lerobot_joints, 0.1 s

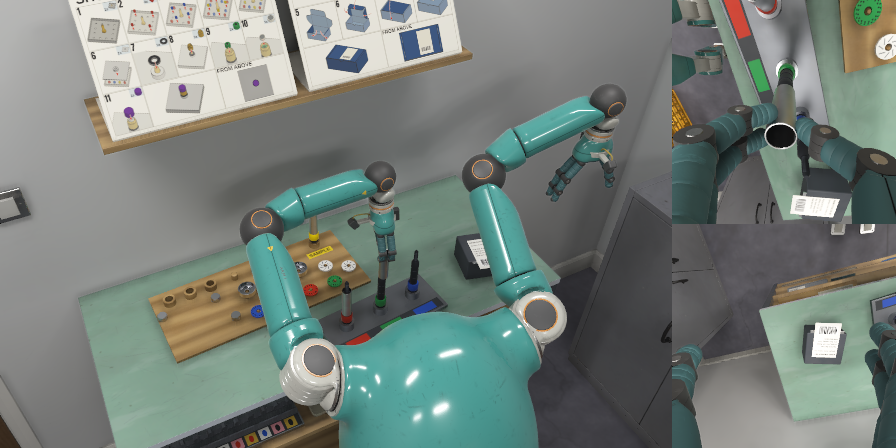R joints 134 23 78 88 61 115 -4, 341 -490 405, 0 0 -100, 0 100 0, 126, tips 0 -75 146, 12 74 147, -12 74 147. L joints 121 37 -76 91 -69 90 77, 430 -38 229, -4 -6 -100, 100 -6 -4, 15, tips 0 17 145, 12 -13 146, -12 -18 147. Torso joints 450. Base. Camera -671 374 1376, 72 -19 -67, -26 -96 -1
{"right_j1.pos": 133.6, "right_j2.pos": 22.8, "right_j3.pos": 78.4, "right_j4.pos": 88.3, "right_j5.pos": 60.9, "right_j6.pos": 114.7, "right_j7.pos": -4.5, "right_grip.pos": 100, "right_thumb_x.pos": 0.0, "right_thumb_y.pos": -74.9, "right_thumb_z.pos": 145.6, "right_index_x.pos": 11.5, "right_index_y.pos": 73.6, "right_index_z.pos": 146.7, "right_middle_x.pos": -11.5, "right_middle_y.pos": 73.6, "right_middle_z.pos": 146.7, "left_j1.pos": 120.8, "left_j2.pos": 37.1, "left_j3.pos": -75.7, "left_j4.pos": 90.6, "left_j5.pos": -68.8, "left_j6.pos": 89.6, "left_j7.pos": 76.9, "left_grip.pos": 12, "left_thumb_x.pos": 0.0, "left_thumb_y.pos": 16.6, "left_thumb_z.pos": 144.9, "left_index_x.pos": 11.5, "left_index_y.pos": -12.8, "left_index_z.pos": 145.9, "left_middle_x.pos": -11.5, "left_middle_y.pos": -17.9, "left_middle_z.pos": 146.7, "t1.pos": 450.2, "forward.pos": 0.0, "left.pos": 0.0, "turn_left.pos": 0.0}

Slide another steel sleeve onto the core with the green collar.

{"right_j1.pos": 133.5, "right_j2.pos": 22.9, "right_j3.pos": 78.5, "right_j4.pos": 88.3, "right_j5.pos": 60.9, "right_j6.pos": 114.7, "right_j7.pos": -4.5, "right_grip.pos": 100, "right_thumb_x.pos": 0.0, "right_thumb_y.pos": -74.9, "right_thumb_z.pos": 145.6, "right_index_x.pos": 11.5, "right_index_y.pos": 73.6, "right_index_z.pos": 146.8, "right_middle_x.pos": -11.5, "right_middle_y.pos": 73.6, "right_middle_z.pos": 146.8, "left_j1.pos": 118.0, "left_j2.pos": 36.7, "left_j3.pos": -77.3, "left_j4.pos": 92.6, "left_j5.pos": -71.5, "left_j6.pos": 86.7, "left_j7.pos": 77.9, "left_grip.pos": 0, "left_thumb_x.pos": 0.0, "left_thumb_y.pos": 6.7, "left_thumb_z.pos": 141.0, "left_index_x.pos": 11.5, "left_index_y.pos": -7.9, "left_index_z.pos": 143.8, "left_middle_x.pos": -11.5, "left_middle_y.pos": -6.2, "left_middle_z.pos": 142.8, "t1.pos": 450.3, "forward.pos": 0.0, "left.pos": 0.0, "turn_left.pos": 0.0}
